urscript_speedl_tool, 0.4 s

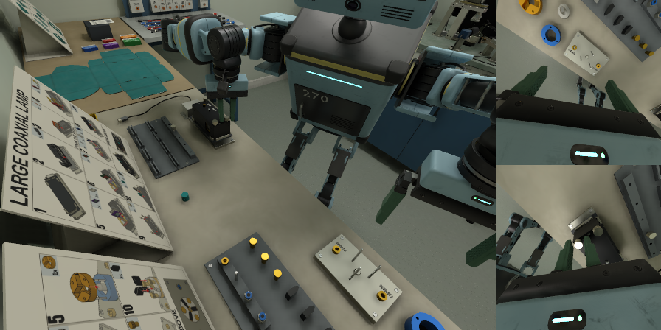R -41 409 620, 0 100 -1, -98 0 -19, 21. L 274 300 177, 0 100 0, -85 0 52, 110. Base. Camera 1349, 4 70 71, 100 -6 0

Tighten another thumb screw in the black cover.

speedl(in_tool([0.000, 0.000, 0.000, 0.01, -0.01, 1.04]), a=5) # right
rq_move(255) # right
speedl(in_tool([0.000, 0.000, 0.000, 0.00, 0.00, 0.00]), a=5) # left
rq_move(0) # left
set_base([0.000, 0.000, 0.000])
